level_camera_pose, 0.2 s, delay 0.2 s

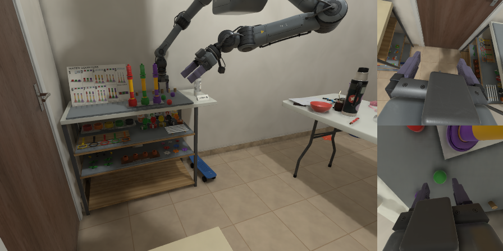R -205 421 1616, 1 100 0, -97 1 -26, 58. L -4 164 857, -75 62 -21, -27 0 96, 94. Base. Camera 1326, 0 41 91, 100 0 0
R449605654501600500403501474058 L499541464425562479473500596094 B500500500

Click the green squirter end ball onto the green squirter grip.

R449612653500600500404500474058
